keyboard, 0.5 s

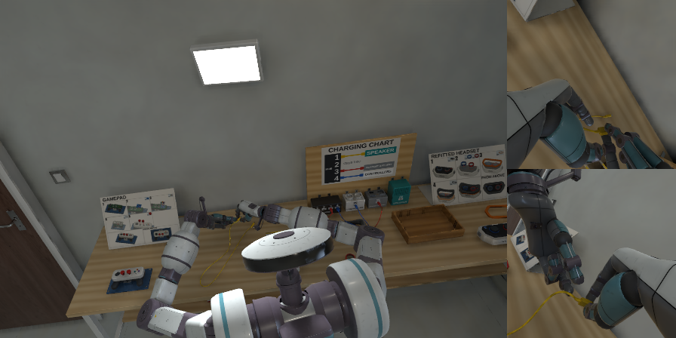R -217 1234 1331, -45 83 33, -60 -56 58, 0, tips 21 44 153, 25 68 155, 9 55 79. L -260 1222 1295, 88 38 30, 48 -76 -43, 21, tips 21 -29 153, 23 -87 155, 9 -54 93. Base. Camera 2186, -7 57 82, 99 12 0

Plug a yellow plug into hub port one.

R> a2 r9 s13 i2 e1 j4
